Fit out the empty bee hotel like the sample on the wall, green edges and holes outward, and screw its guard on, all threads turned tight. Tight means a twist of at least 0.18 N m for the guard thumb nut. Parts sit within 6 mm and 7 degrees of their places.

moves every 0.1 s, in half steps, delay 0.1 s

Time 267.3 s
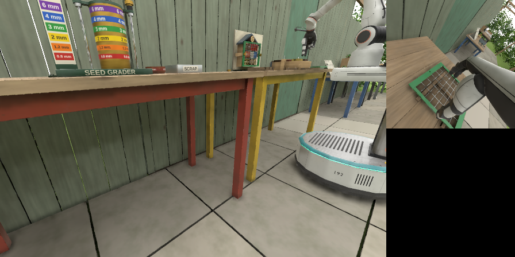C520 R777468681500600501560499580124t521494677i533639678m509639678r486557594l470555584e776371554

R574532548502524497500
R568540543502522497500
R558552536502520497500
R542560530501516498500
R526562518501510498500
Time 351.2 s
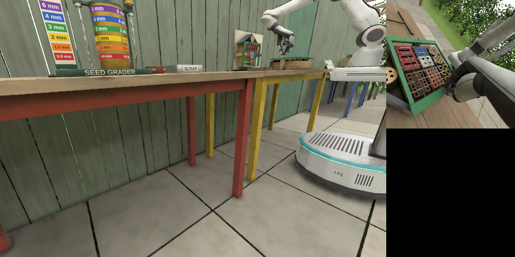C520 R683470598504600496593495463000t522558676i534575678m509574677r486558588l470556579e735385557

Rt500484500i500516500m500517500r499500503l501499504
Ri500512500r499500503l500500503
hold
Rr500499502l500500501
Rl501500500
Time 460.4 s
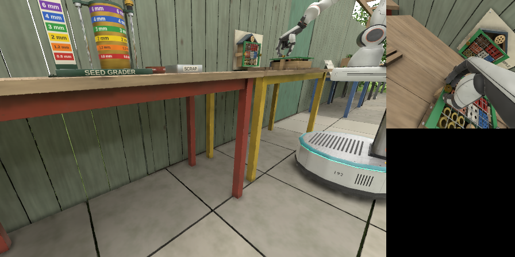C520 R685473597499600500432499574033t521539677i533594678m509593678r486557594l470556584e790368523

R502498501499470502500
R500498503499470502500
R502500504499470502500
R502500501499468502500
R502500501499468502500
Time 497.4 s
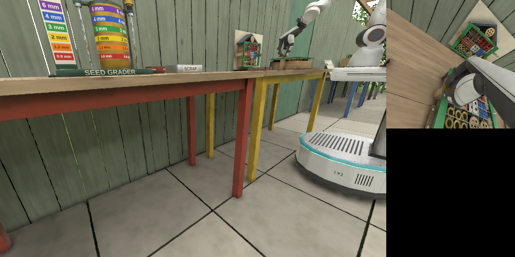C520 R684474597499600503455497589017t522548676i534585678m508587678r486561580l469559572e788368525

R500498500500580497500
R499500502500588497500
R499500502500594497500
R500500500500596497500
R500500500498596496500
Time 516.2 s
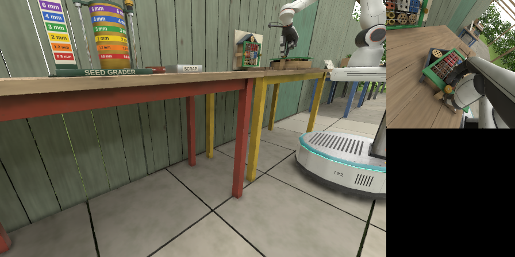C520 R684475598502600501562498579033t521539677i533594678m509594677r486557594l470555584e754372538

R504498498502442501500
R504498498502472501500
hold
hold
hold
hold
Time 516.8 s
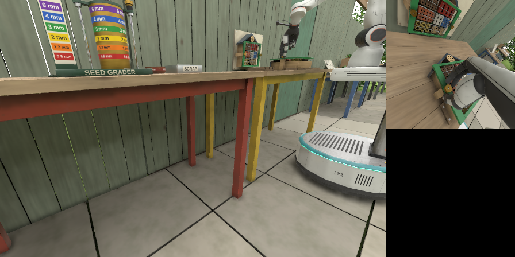C520 R684475597501600502531498595033t521539677i533594678m509594677r486557594l470555584e768369533

Rt500502500i500496499m500498500
R500500503t500505500i500494499m500496500
Ri500494500
Rt500504500m500496500
Rt500504500i500496500m500496500
Rt500504500i500495500m500496500
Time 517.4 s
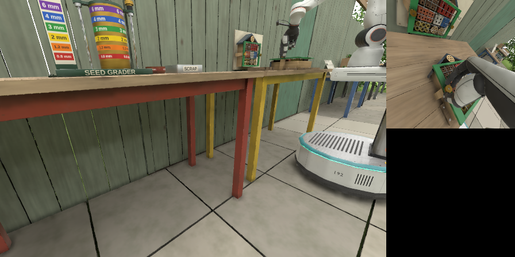C520 R684475598501600502531497595023t521544677i533588678m509589677r486557594l470555584e767369533

Rt500499500i500495500m500496500
Rt501508498i499497499m499497499r500500498l500500499
Rt501517495i499493497m499494497r500500496l501501497
Rt502525492i498490496m499491495r500500496l501501496
R503498500500506500500t502523492r500500496l501501496
R502498501500532500500t502523492i498489496m500490496r500500496l501501496
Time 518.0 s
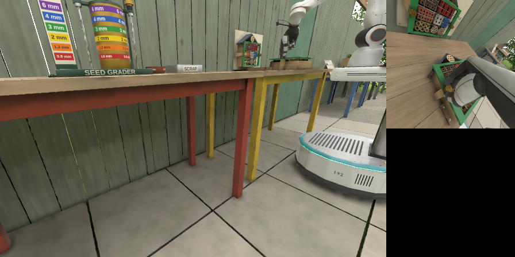C520 R684475598501600502531497595017t521547676i534585678m508586677r486557591l470556581e767369533

R502498504500562500500t502522493r500500496
R501498506500584500500t503522493r500501496l500501497
R502498504498592499500t505522493r500501496l500501497
R503498502498596499500t508522493i498491497m499489495r500501496l500501497
R503498502498594499500
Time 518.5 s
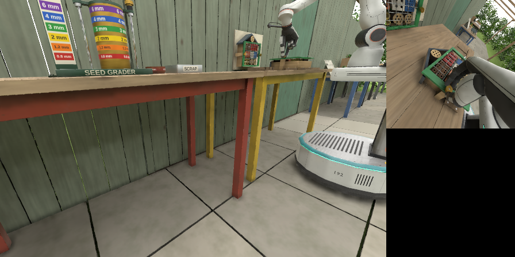C520 R684475598502600502578497563016t515548676i534582677m509587678r486558585l470558576e750373540

R503498502498588499500t514522493r499501497l500501497
R503498502497578500500
R506498499497548500500
Rt513522493m499486495r500502499
Rt506522493i498495498r500502499
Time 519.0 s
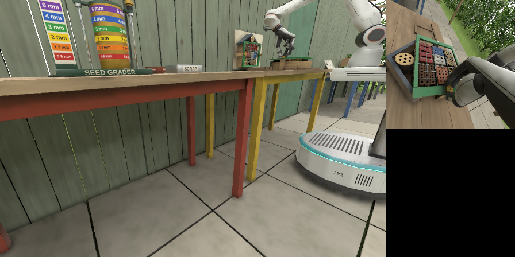C520 R683474599503600500600497498015t521548676i534580676m509588678r486558581l469559572e737382551

hold
Rt503516495i499496499m500489496
Rt501506499i500499500m500496499
Rt500499500i501500500m500501500r500499500
Rt500499500i500501500m500501500
Rt500499499i500502499m500502499
R502500497t500499500i499502500m500503500
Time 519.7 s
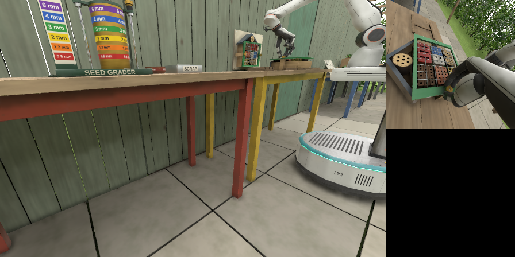C520 R684474599503600499600497497018t523546676i534581677m509589678r486559580l469559572e737382551

Rt500495500i500508500m500505500r500500502l500499502
Rt499494500i500511501m500503500r500497504
Ri500512501r500498508l501498507
Rt499498500i500505501l501499505
Rr500500504l501497505
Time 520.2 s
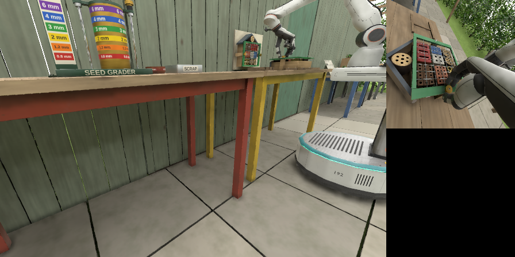C520 R684475598504600499600496497032t522540676i534593677m509593678r486557584l469557575e737382551

Ri500498500r500500503l501499506
Rr500500503
Rr500500503l500500503
Rr500500503l500500502
R503494500r500500503
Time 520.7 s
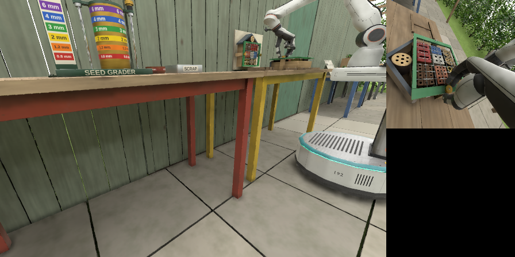C520 R684474598503600499600496497033t522539676i534593678m509593678r486557591l470555584e737382551

R503478500
R501460498
R499460492500494500500
R494470484500486500500
R486482471502474501500
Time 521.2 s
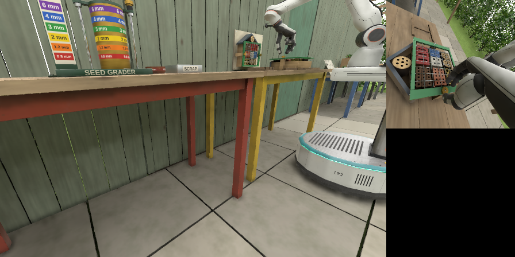C520 R683468597503600499600497500033t522539676i534593678m509593678r486557594l470555585e738381550

R482486463502468501500
R478488458500464500500
R480488459499462502500
R478488458500462503500
R480488459500464503500
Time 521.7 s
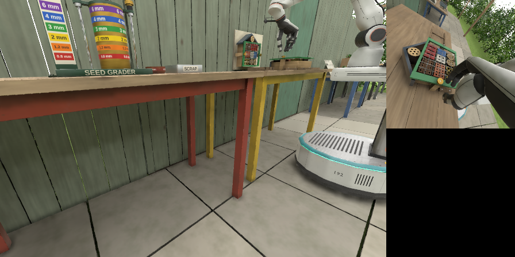C520 R677464587502600500595498531033t522539676i534593678m509593678r486557594l470555585e741378542

R480490456499464502500
R480490456499464502500
R480488452499464502500
R481490447499464502500
R480492442499462502500
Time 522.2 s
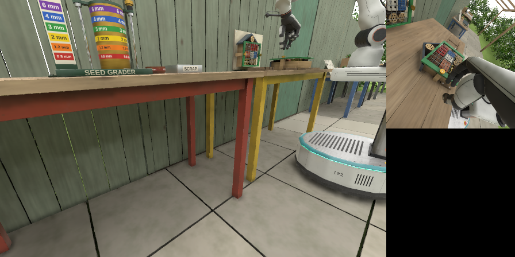C520 R672462576501600500581499559033t522539676i534593678m509593678r486557594l470555585e746375535

R479494439499462502500
R480494435499464502500
R479496429499464502500
R478498423499464502500
R479498419499464502500
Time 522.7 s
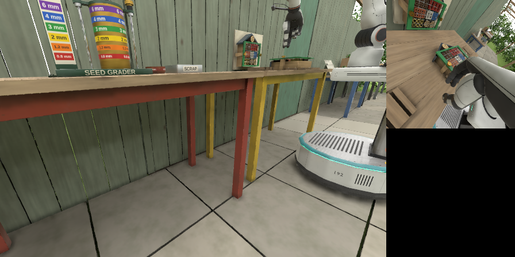C520 R665461559501600500555499583033t522539676i534593678m509593678r486557594l470555585e751373529

R478498416499462502500
R480502415499462502500
R481502413497464500500
R482502411497464500500
R483502410499462502500
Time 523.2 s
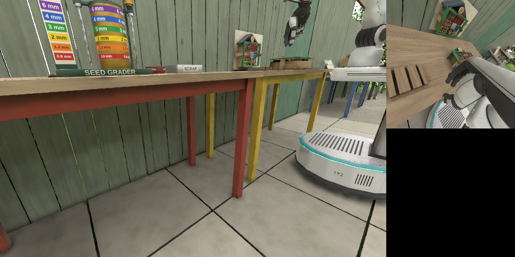C520 R659462534501600501520499598033t522539676i534593678m509593678r486557594l470555585e754372524

R485504411499462502500
R487502410497464500500
R491504413497464500500
R494504412497464500500
R494504412497464500500
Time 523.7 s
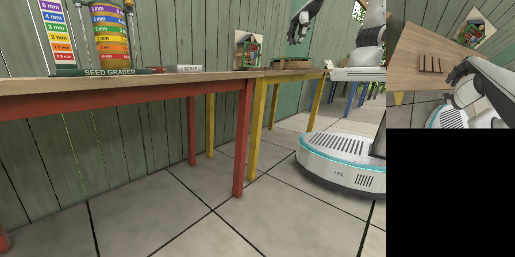C520 R655463511501600501488499599033t522539676i534593678m509593678r486557594l470555585e755372518

R495504411497462500500
R499506411497462500500
R502506411497464500500
R503508409497464500500
R503508409496462502500
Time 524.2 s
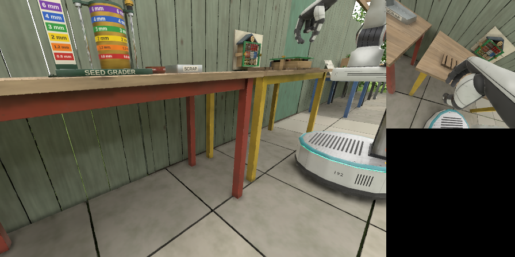C520 R654465484501600501452499588033t522539676i534593678m509593678r486557594l470555585e756372514

R506506409496462502500
R509506408497462500500
R510508409497462500500
R513510409497462500500
R515510410497464500500
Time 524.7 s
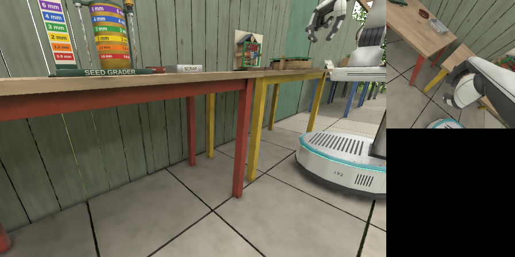C520 R656468459501600501424500565033t522539676i534593678m509593678r486557594l470555585e757373509

R514508414497466500500
R515508420497466500500
R512506438497474500500
R507504456497482500500
R502502480497490500500
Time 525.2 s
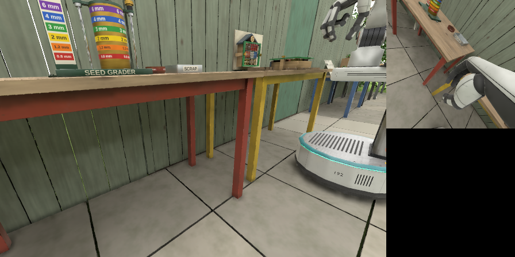C520 R659470438500600501409500541033t522539676i534593678m509593678r486557594l470555585e757375503

R501500496
hold
hold
hold
hold
R499498504
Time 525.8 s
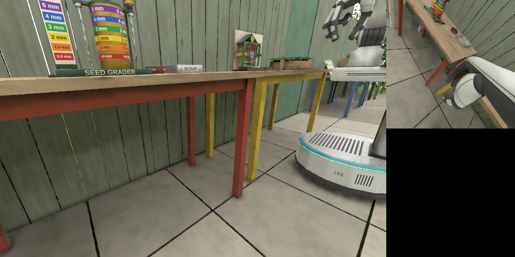C520 R659470436500600500407500538033t522539676i534593678m509593678r486557594l470555585e757375503

hold
R499498504
hold
hold
hold
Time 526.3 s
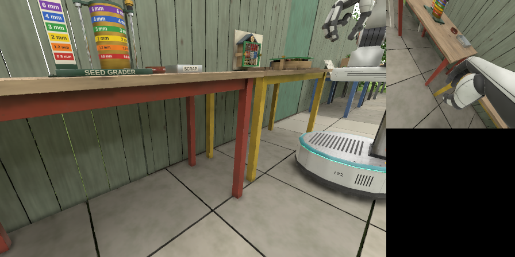C520 R659470437500600500407500538033t522539676i534593678m509593678r486557594l470555585e757375503

R502498501500476500500
R502498501500452500500
R499496504500438500500
R500498503500430500500
R502498504498434499500
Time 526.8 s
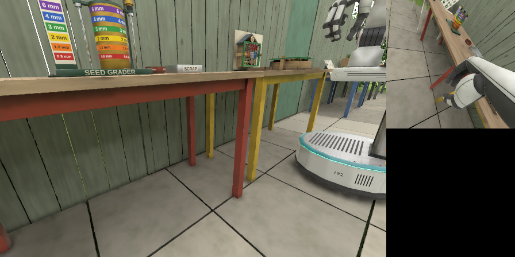C520 R659470437501600501400501502033t522539676i534593678m509593678r486557594l470555585e760372509

R502498504497444500500
R500498503497452500500
R500496503497454500500
R499498504497458500500
R499498504499462502500
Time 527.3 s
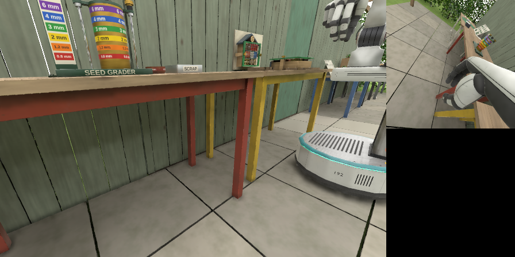C520 R659470437500600501411501454033t522539676i534593678m509593678r486557594l470555585e763370516

R499498502499476502500
hold
hold
R502498501498500499500
hold
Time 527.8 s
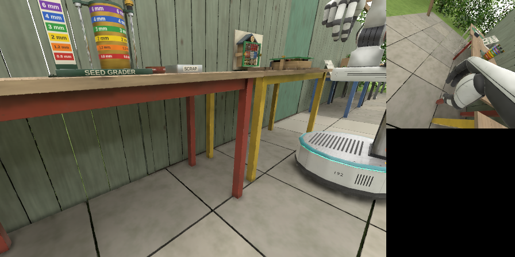C520 R659470437500600500419500442033t522539676i534593678m509593678r486557594l470555585e762370517

R500498503
hold
B500502500
B500505500
B499510500
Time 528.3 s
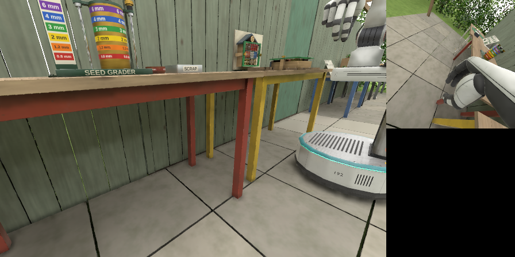C520 R659470436500600500419500442033t522539676i534593678m509593678r486557594l470555585e762370516

B499514500
B499519500
B498523500
B498528500
B498532500
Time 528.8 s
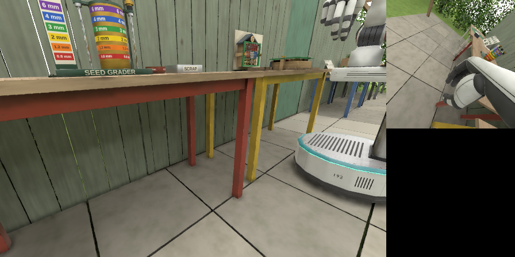C520 R652470429500600500419500442033t522539676i534593678m509593678r486557594l470555585e756370510

B497535500
B497538501
B497543501
B497547500
B496551500
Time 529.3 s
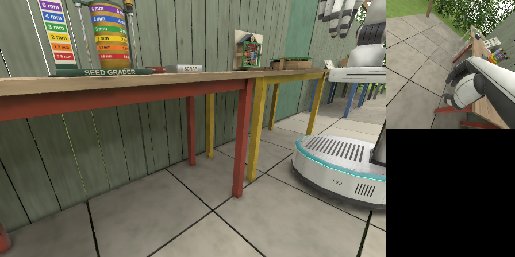C520 R638470414500600500419500441033t522539676i534593678m509593678r486557594l470555585e742370496

B496554500
B496556500
B496558500
B495563501
B495564501
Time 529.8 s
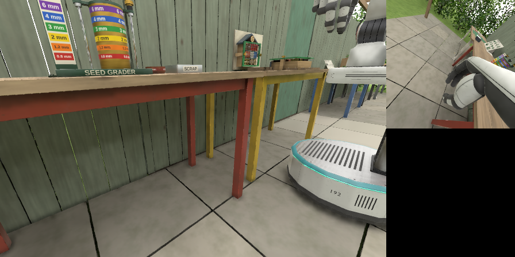C520 R617470392500600500419500441033t522539676i534593678m509593678r486557594l470555585e722370474

B495566500
B495569500
B495571500
B495572500
B495573500
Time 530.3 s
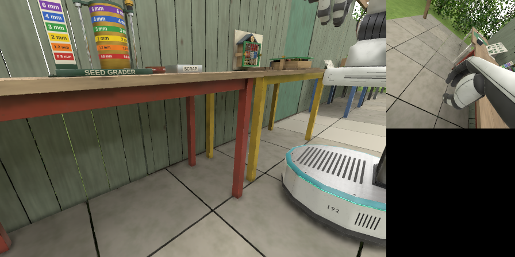C520 R591470364500600500419500441033t522539676i534593678m509593678r486557594l470555585e697370448

B495573501
B495575501
B494575500
B494575500
B495575500
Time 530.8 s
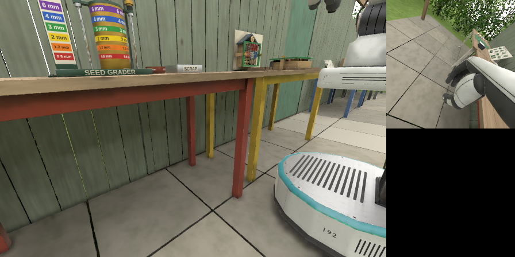C520 R563470335500600500419500441033t522539676i534593678m509593678r486557594l470555585e669370418

B495574501
B495574501
B495574500
B495572500
B494571500
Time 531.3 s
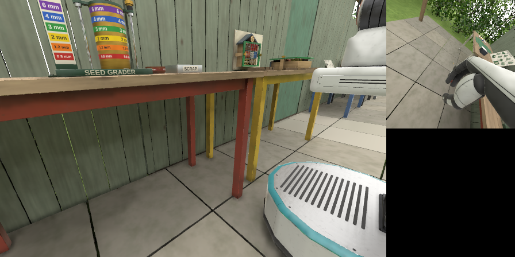C520 R535470305500600500419500441033t522539676i534593678m509593678r486557594l470555585e641370389

B494569501
B495568501
B496565500
B496562500
B496559500
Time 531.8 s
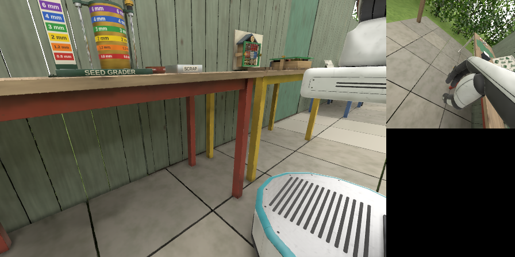C520 R510471278500600500419500441033t522539676i534593678m509593678r486557594l470555585e615370361

B495559500
B496555500
B496552501
B497548501
B497543500
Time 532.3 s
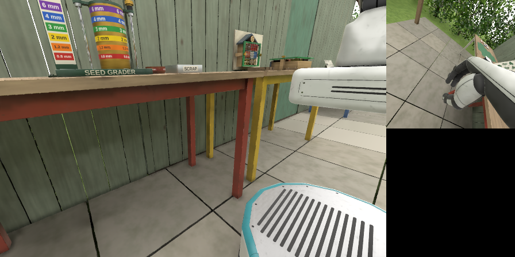C520 R489470255500600500419500441033t522539676i534593678m509593678r486557594l470555585e594370338

B497540500
B497538500
B498534500
B498529500
B498524500
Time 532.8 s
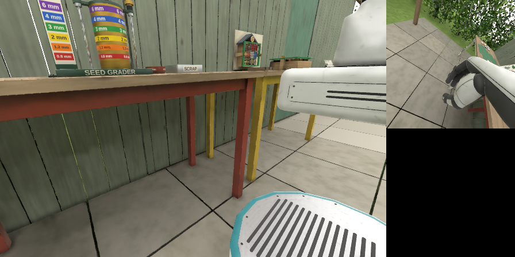C520 R475471241500600500419500441033t522539676i534593678m509593678r486557594l470555585e579370323

B498520500
B499516500
B499512500
B500507500
B500503500
